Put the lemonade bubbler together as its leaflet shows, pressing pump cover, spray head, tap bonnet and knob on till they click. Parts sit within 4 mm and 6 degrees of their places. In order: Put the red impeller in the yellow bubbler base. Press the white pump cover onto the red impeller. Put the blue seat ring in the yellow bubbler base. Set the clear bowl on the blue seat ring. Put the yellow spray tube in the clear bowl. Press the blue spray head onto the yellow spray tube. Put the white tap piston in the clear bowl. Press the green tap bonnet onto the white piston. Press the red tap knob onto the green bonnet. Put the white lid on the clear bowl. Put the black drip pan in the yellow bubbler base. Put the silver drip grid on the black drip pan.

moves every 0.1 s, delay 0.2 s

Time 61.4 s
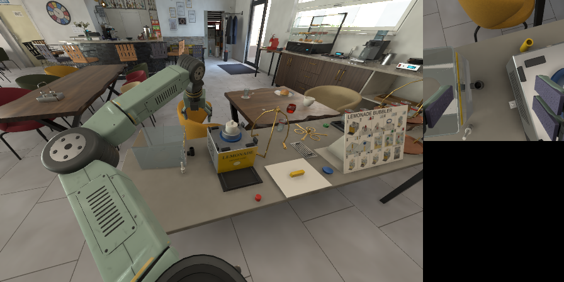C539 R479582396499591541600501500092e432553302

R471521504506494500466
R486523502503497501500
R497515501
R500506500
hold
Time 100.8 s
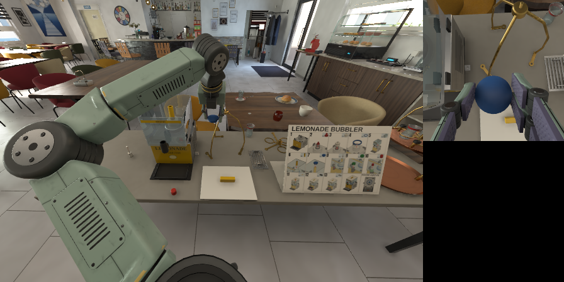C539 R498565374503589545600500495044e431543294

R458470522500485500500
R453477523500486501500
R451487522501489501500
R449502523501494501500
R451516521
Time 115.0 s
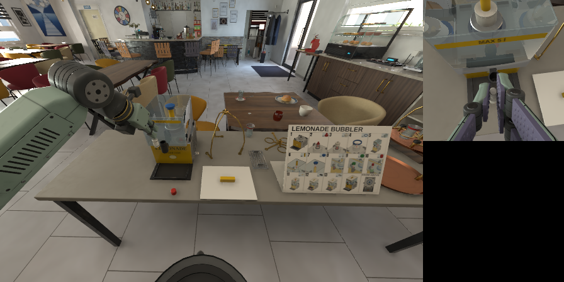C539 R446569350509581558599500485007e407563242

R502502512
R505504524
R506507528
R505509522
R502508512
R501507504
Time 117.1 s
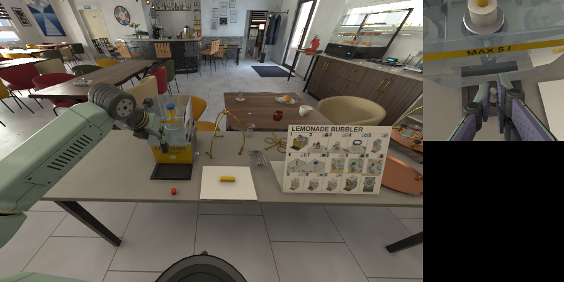C539 R448583360509581558599500485007e406567249

R500500500
hold
R500500500500500500516
hold
hold
hold
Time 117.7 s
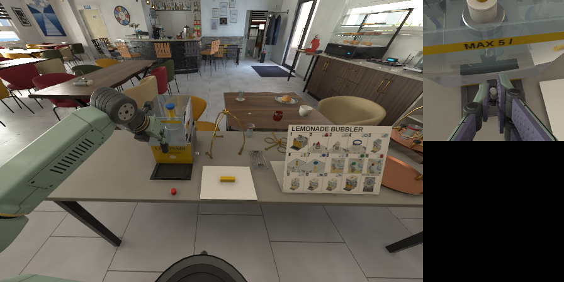C539 R448584360509581558599500485007e406568249

hold
hold
hold
hold
R498495487
R499489474500500500536
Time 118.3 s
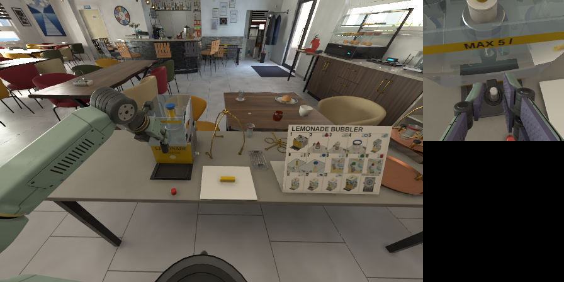C539 R448584360508581558599500485024e406568249

R511483466499502501500
R527481468498505501500
R541482474497507501500
R547484481497507500500
R551485488497508500500
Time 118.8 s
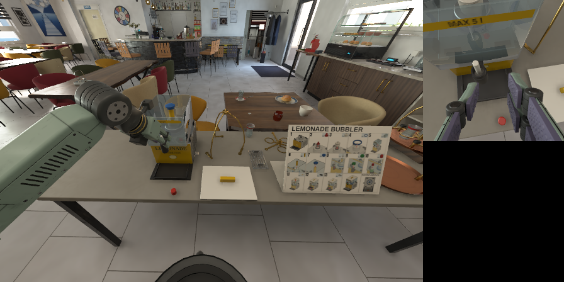C539 R454577347510582557598501481040e406566241

R554486493497509500500
R554487500498509500500
R553488506498509500500
R555487511498509500500
R553488515499509500500
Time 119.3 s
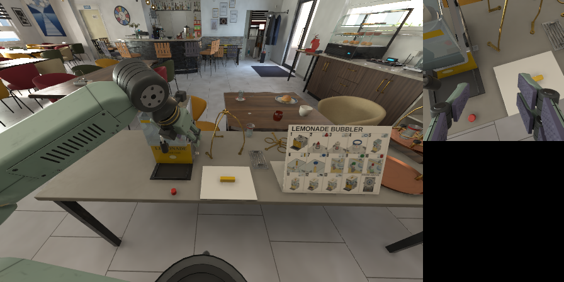C539 R481570343517584551594501467060e409554251

R551489518499509500500e520484548
R551490521500509499500e522497557
R550491523500509500500e525501558
R549491524500510500500e530506559
R548490525500509500500e533501551
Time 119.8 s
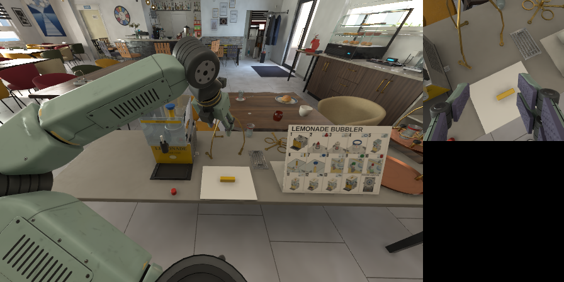C539 R508564352525585546588500453060e419544276

R549491526500509499500e536504549
R548491525501509500500e538506546
R545492523501508500500e538503538
R537494519501506500500
R528495514501505500500
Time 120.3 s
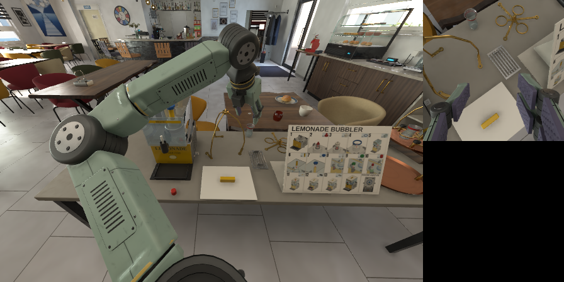C539 R533560364531586540579500438060e438546304

R514496508
hold
R499500500500500499500
hold
R500500500
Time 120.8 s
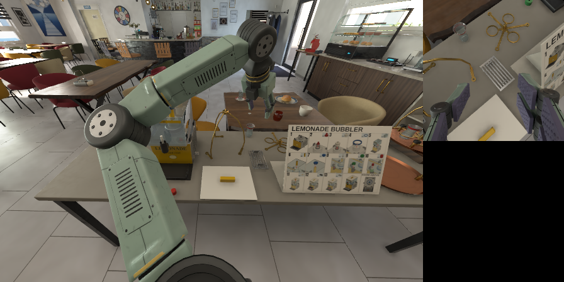C539 R543558369533586539575501434060e449544312

B501497500
B503493500
B506487500
B508482499
B511478499
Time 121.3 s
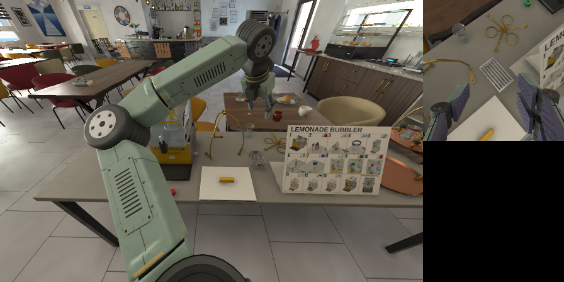C539 R543558369534586539575500434060e448544312

B513474499
B515469499
B516466499
B517463499
B519460499
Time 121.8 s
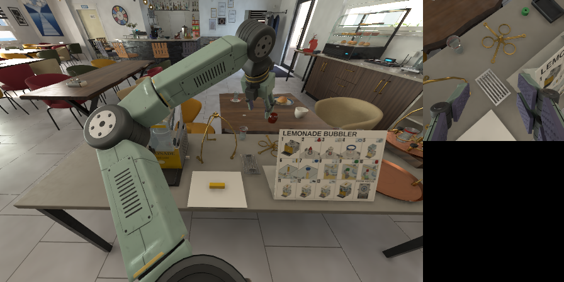C539 R543558369534586539575500434060e447544311

B520457499
B521455499
B521454499
B522455499
B521456498
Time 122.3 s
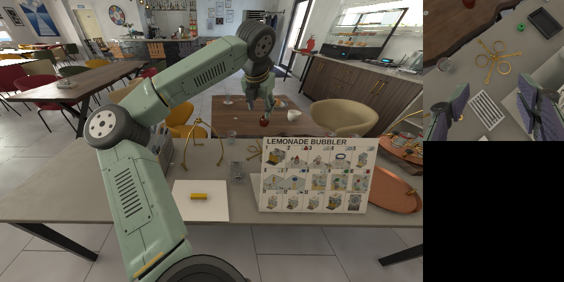C539 R543558369534586539575500434060e446544310

B521457498
B519459499
R500500500 B518461499
B517463499
B517466499
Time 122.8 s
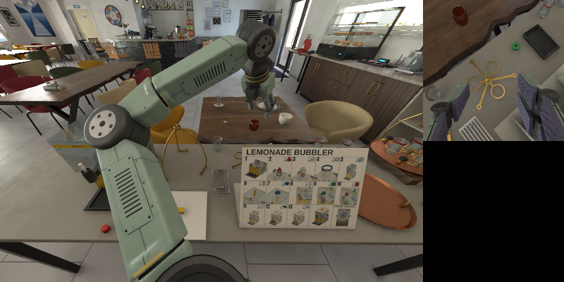C539 R543558369534586538575500434060e446544311

B515470499
B512474499
B510479499
B508484500
B505489500
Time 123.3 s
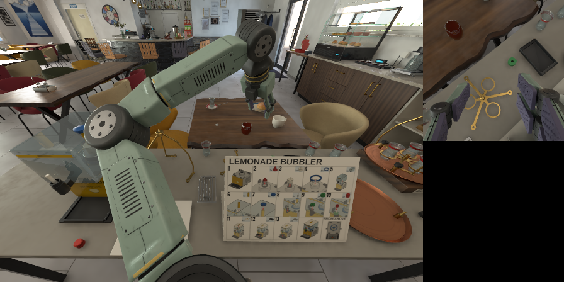C539 R543558369534586538575500434060e447544311

B503494500
hold
hold
hold
hold
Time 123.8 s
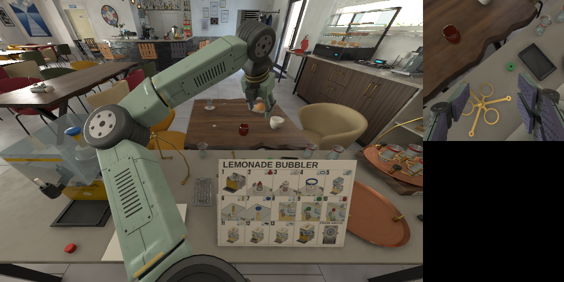C539 R543558369534586539575500434060e448544312

hold
hold
R509504503500505500500
R519509507500510500500
R528513510500515500500
R532515512500517500500
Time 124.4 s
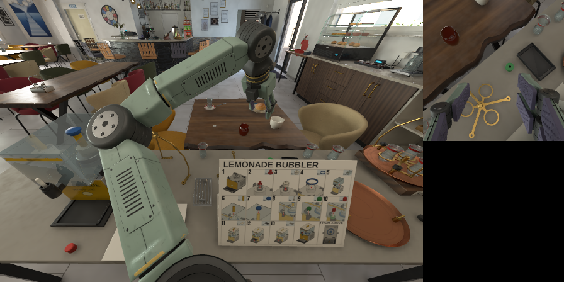C539 R545559370536586537572500431060e449545313

R535516512500519500500
R534518513500519500500
R535523513501520499500
R534529513501519499500
R530538511501516500500
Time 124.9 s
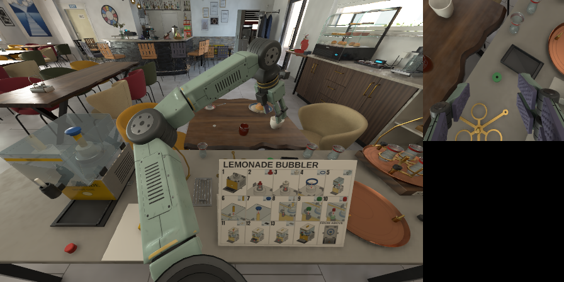C539 R562567377545586523546500411060e461552322

R526545509500513500500
R519550506500509499500
R513553505500506499500
R507554502
R504555501501501500500
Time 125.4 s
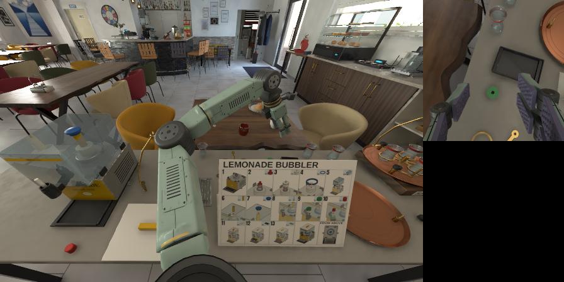C539 R576589381550586512523500403060e472565330

R502553501
R502553500
R502543500e499525500
R501532500e499522499
R501516500e501512500
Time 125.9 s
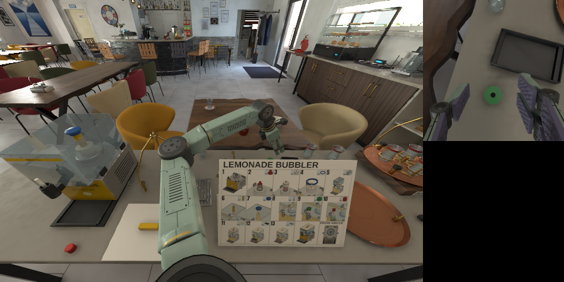C539 R578618382550586511522500402060e470580331

R500507500e500503500
hold
hold
hold
hold
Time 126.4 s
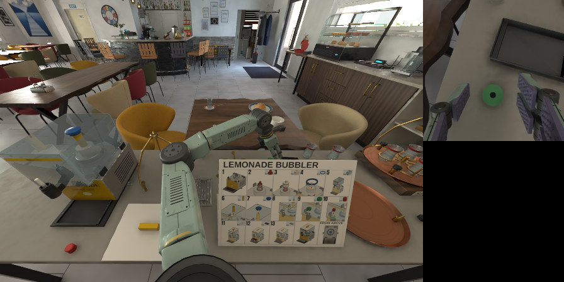C539 R578624382550586511522500402060e470586331

R500509501
R500518501
R500524501
R500524501
R500522500
R500518500
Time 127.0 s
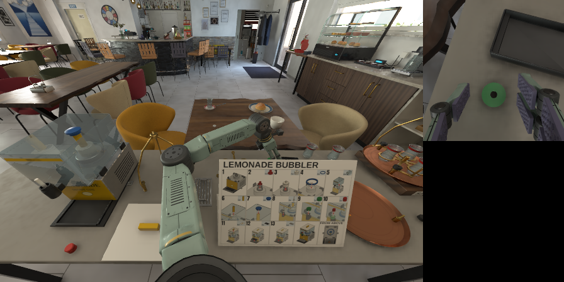C539 R578631382550586511522500402060e470589330

R500511500
hold
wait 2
R500500500500500500460
R500500500500500500460
R500500500500500500460
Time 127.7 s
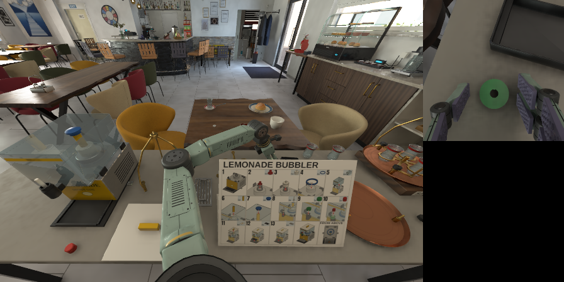C539 R578637382550586511522500402060e470592330

R500500500500500500460
R500500500500500500460
R500500500500500500460
hold
hold
